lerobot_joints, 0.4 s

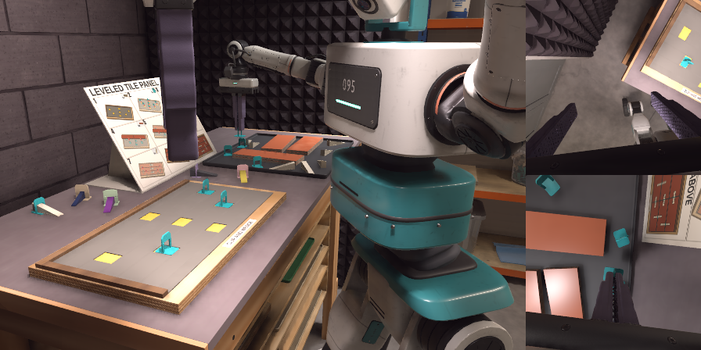R joints 99 106 -82 71 -98 104 -85, 205 -734 990, 0 0 -100, 75 -66 0, 3. L joints 140 40 -116 82 125 -104 37, 458 268 1192, 0 0 -100, 0 -100 0, 128. Torso joints 361. Base. Camera 475 686 1277, -23 -92 -31, -97 24 -1
{"right_j1.pos": 98.7, "right_j2.pos": 106.3, "right_j3.pos": -82.4, "right_j4.pos": 70.7, "right_j5.pos": -97.5, "right_j6.pos": 104.2, "right_j7.pos": -85.2, "right_grip.pos": 2, "left_j1.pos": 139.6, "left_j2.pos": 40.4, "left_j3.pos": -116.2, "left_j4.pos": 81.8, "left_j5.pos": 124.6, "left_j6.pos": -103.7, "left_j7.pos": 37.1, "left_grip.pos": 100, "t1.pos": 360.9, "forward.pos": 0.0, "left.pos": 0.0, "turn_left.pos": 0.0}

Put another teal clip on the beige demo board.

{"right_j1.pos": 99.1, "right_j2.pos": 105.5, "right_j3.pos": -80.3, "right_j4.pos": 70.1, "right_j5.pos": -98.7, "right_j6.pos": 106.7, "right_j7.pos": -85.4, "right_grip.pos": 0, "left_j1.pos": 139.7, "left_j2.pos": 40.4, "left_j3.pos": -116.2, "left_j4.pos": 81.9, "left_j5.pos": 124.6, "left_j6.pos": -103.7, "left_j7.pos": 37.1, "left_grip.pos": 100, "t1.pos": 361.3, "forward.pos": -0.2, "left.pos": 0.0, "turn_left.pos": 0.0}
